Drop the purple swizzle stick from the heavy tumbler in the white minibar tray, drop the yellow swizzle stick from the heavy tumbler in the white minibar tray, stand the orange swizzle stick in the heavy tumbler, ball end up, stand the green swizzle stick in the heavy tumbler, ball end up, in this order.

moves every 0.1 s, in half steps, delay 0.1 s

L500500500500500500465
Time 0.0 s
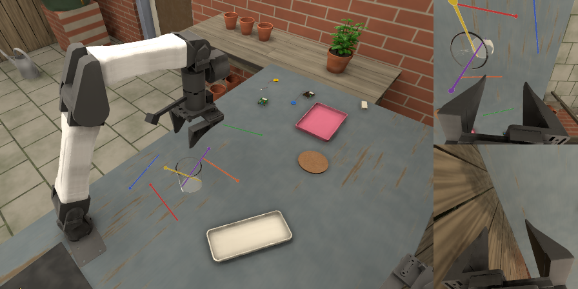C546 R566636265498600499437499577075 L473636380500600498437501577075

L501496494502500496500
L504488486503502493500
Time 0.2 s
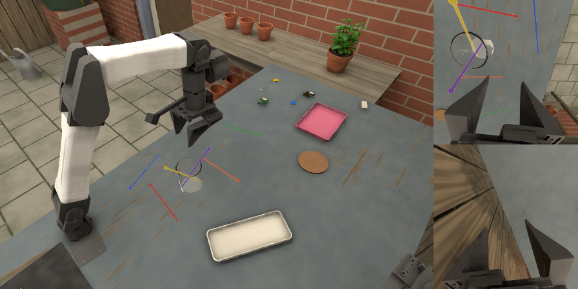C546 R566636265498600499437499577075 L473636379500600499437501577041

L504476476507506484500
L509466465511508474500
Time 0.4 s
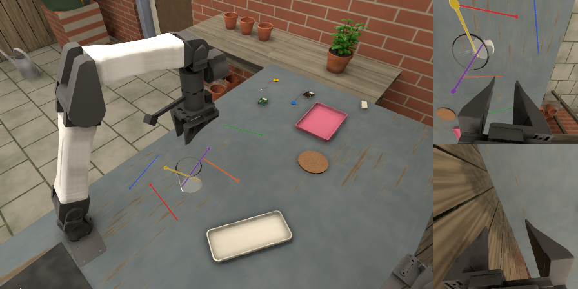C546 R566636265498600499437499577075 L473634378504600501438502578040

L509464460514510467500
L511470465515512465500
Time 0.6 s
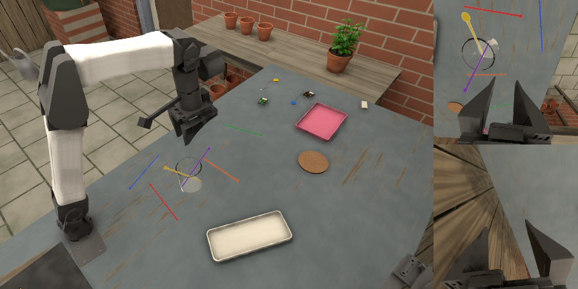C546 R567636265498600499437499577075 L474631374515599505441505580040

L509480469514514463500
L509486474514514463500
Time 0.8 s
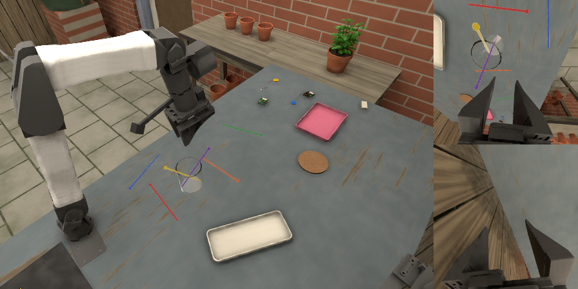C546 R567636265498600499437499577075 L475628371527596510445507583040

L509490475516512463500
L510492478516512463500
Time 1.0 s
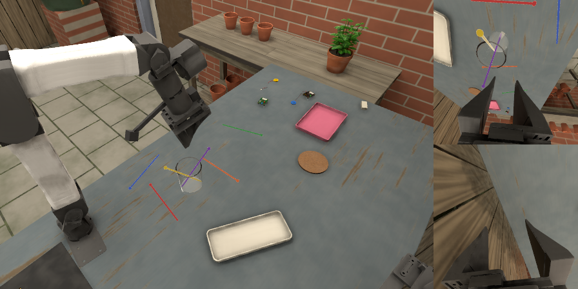C546 R567636265498600499437499577075 L476627369539591513449509586040

L507494479516512463500
L504496480516512463500
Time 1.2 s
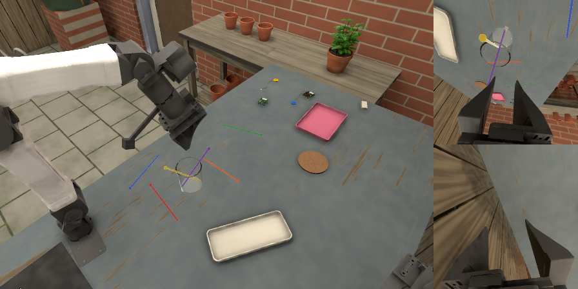C546 R566636265498600499437499577075 L476627367548586516453510587040

L504498476516514463500
L505498474516514463500
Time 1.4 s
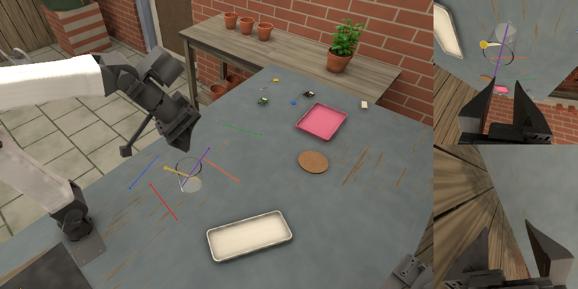C546 R566636265498600499437499577075 L477626365561577519459511590040

L504498476514512469500
L501500478511508474500
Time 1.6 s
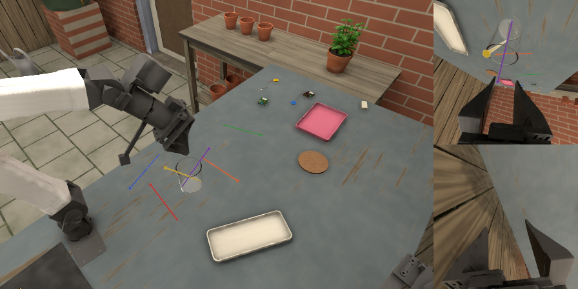C546 R566636265498600499437499577075 L477626362570568520463511592040

L502500486507506484500
L501500492
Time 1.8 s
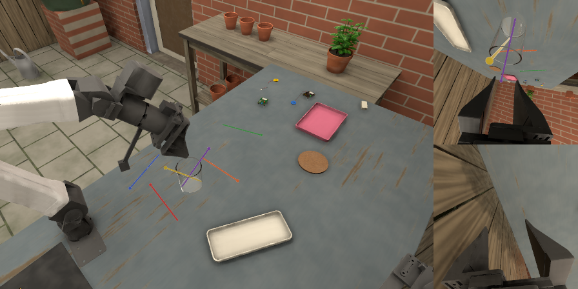C546 R566636265498600499437499577075 L477626361574564521465510593040

L502498496502502496500
hold
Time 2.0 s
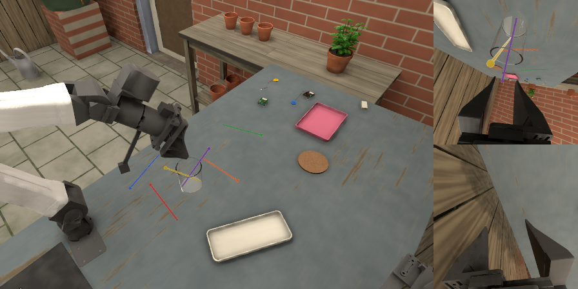C546 R566636265498600499437499577075 L477626361575563521466510593040

L502500496
hold
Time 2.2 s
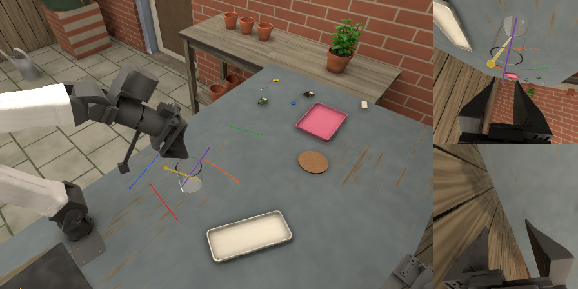C546 R567636265498600499437499577075 L477626361575562521466510593040

hold
L507506499
L517516501498502499500
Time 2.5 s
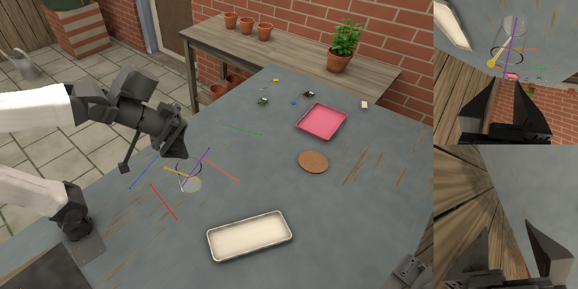C546 R566636265498600499437499577075 L477626361575562521466510593040

L533526504497502501500
L546536509
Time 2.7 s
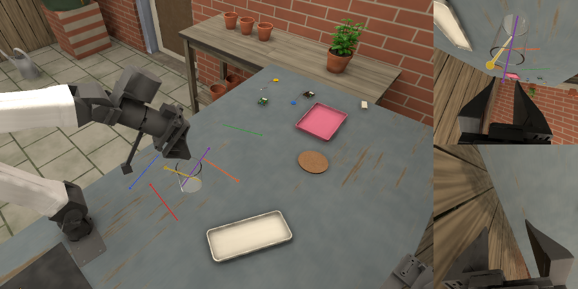C546 R566636265498600499437499577075 L480628361575562520466510594040

L549536508
L542532508498500499490
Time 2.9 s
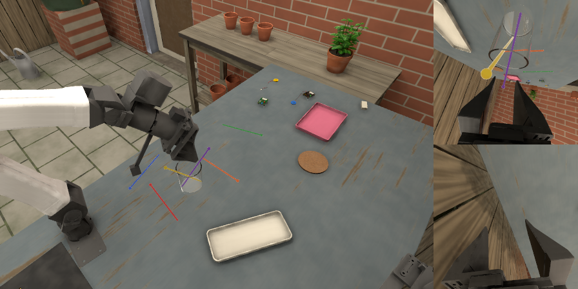C546 R566636265498600499437499577075 L485632362575563520467511594040

L529522504
L518514504
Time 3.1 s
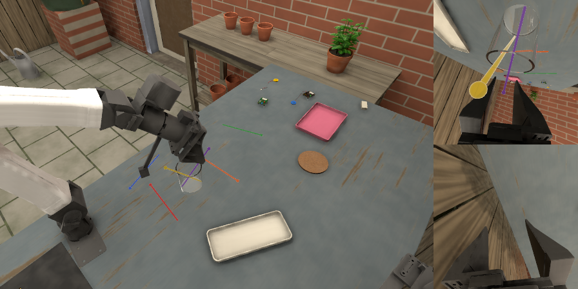C546 R567636265498600499437499577075 L488634363576563519467511594030

hold
L504504502
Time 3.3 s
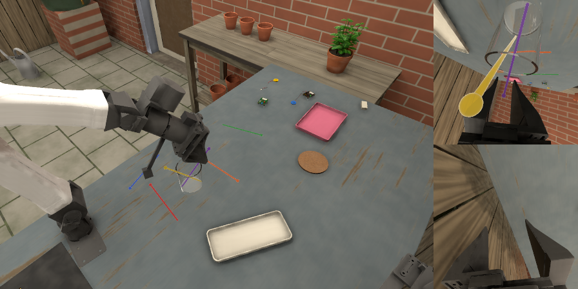C546 R566636265498600499437499577075 L489635363575563519467511594030

L502502501500500500486
hold
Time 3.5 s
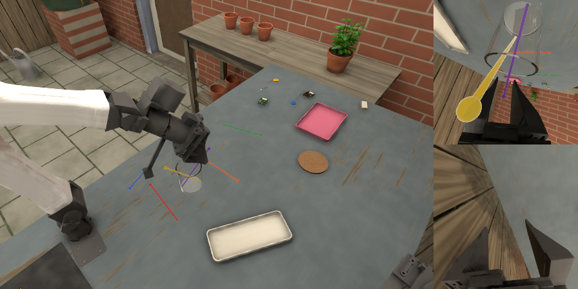C546 R566636265498600499437499577075 L489635363575563519467511594016

L503500499503500499484
hold
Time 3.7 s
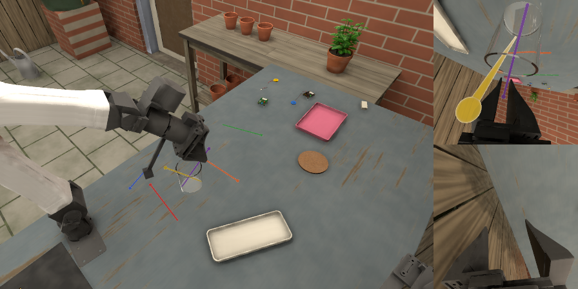C546 R566636265498600499437499577075 L489635363576563519467511594003

L502500501500498500500
hold
hold
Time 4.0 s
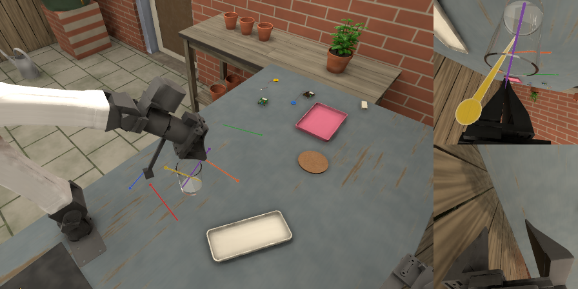C546 R566636265498600499437499577075 L489635363575563520466511594002

L505490502
L510478507
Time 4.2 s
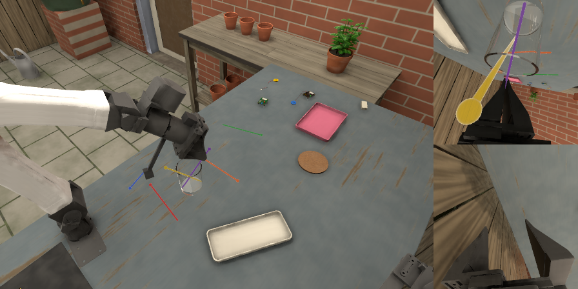C546 R567636265498600499437499577075 L489635363575563519467511594002

L520456513503500499500
L526436516
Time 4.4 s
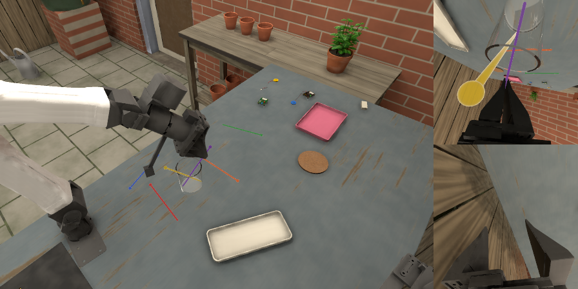C546 R566636265498600499437499577075 L491631364575563520467511594002

L529420519
L531414518
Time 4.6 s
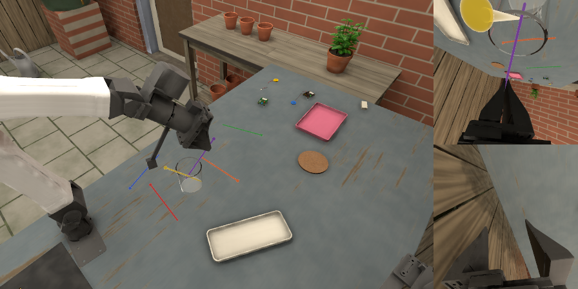C546 R566636265498600499437499577075 L494624366576562520467511594002

L533430504498502505500
L536454487494502513500
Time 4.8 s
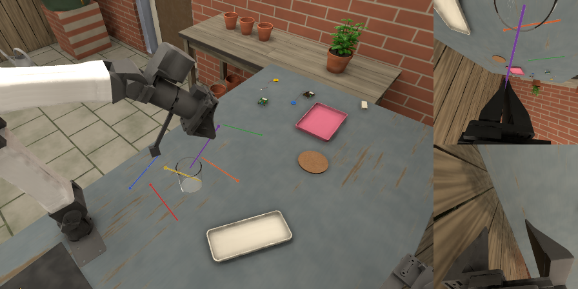C546 R566636265498600499437499577075 L497616367576562519467511594002

L543492462490504524500
L551522439486506533500
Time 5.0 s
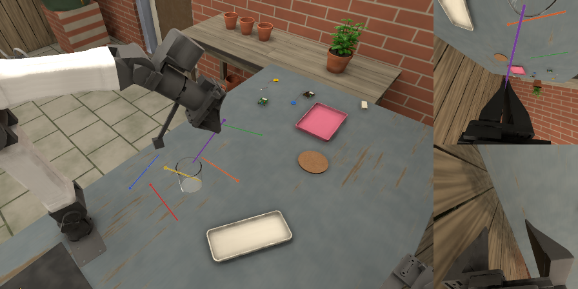C546 R566636265498600499437499577075 L501614364571568517467511594002

L552548422483508538500
L549558417483506538500
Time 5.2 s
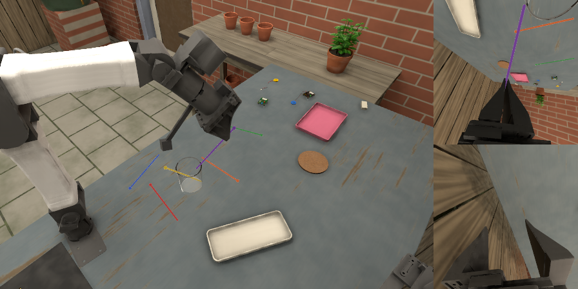C546 R566636265498600499437499577075 L507618357563577510469513594002

L546566415483506538500
L545570417483508538500
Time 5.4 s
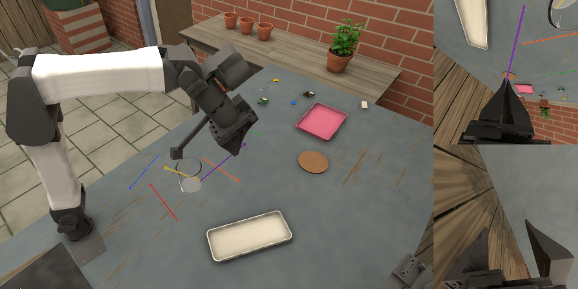C546 R567636265498600499437499577075 L512624349553585504469515594002

L543578416482508540500
L539584417482508540500
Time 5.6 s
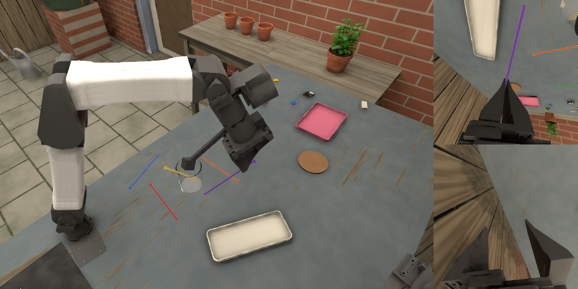C546 R567636265498600499437499577075 L517631341542591497469517594002

L530586417482508540500
L521586422482508540500
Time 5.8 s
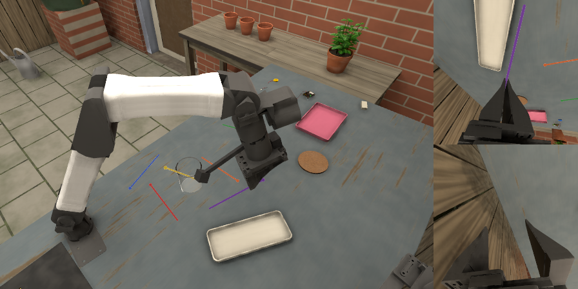C546 R566636265498600499437499577075 L521640333529595491470518594002

L512572438487506534500
L505556454491504526500
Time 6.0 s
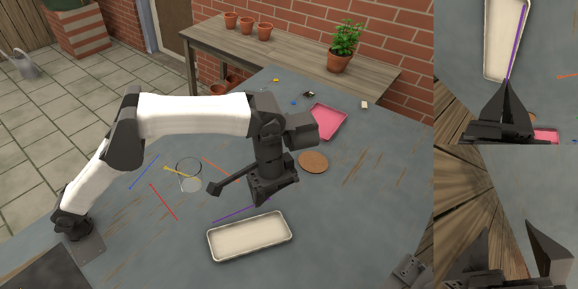C546 R566636265498600499437499577075 L523647327518597486470519593002

L501530472
L499516487496502509500
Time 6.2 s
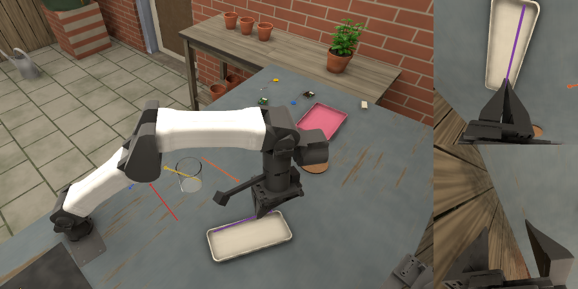C546 R567636265498600499437499577075 L523651324513598484469519593002

hold
hold
